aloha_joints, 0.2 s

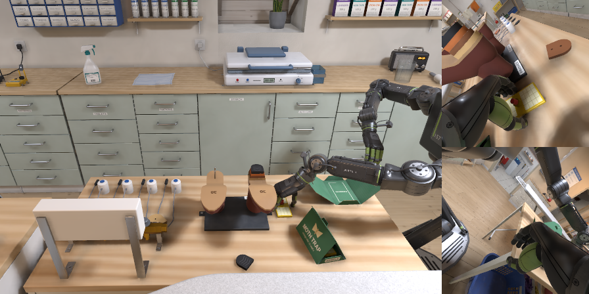R joints 51 79 -71 139 98 -39 -48, 278 -142 47, 14 21 -97, -2 98 21, 28, tips 15 25 124, 21 68 126, 4 68 125, -13 69 122, -27 71 109. L joints 75 6 -73 37 46 -56 38, 721 90 15, 1 0 -100, -100 -2 -1, 67, tips 15 -6 125, 21 -88 126, 4 -87 125, -12 -88 121, -28 -90 109. Torso joints 349. Base. Camera 971 1003 789, -2 -87 -49, -100 2 0
[1.311, 0.096, -1.268, 0.639, 0.808, -0.969, 0.665, 0.70, 0.015, -0.006, 0.125, 0.021, -0.088, 0.126, 0.004, -0.087, 0.125, -0.012, -0.088, 0.121, -0.028, -0.090, 0.109, 0.885, 1.373, -1.236, 2.424, 1.715, -0.677, -0.836, 0.29, 0.015, 0.025, 0.124, 0.021, 0.068, 0.126, 0.004, 0.068, 0.125, -0.013, 0.069, 0.122, -0.027, 0.071, 0.109, 0.349, 0.000, 0.000, 0.000]

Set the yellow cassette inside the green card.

[1.308, 0.096, -1.261, 0.632, 0.816, -0.954, 0.650, 0.57, 0.015, -0.014, 0.125, 0.021, -0.080, 0.126, 0.004, -0.082, 0.125, -0.012, -0.083, 0.121, -0.028, -0.082, 0.109, 0.885, 1.373, -1.236, 2.424, 1.715, -0.678, -0.837, 0.29, 0.015, 0.025, 0.124, 0.020, 0.068, 0.125, 0.004, 0.068, 0.125, -0.013, 0.069, 0.122, -0.028, 0.070, 0.109, 0.349, 0.000, 0.000, 0.000]
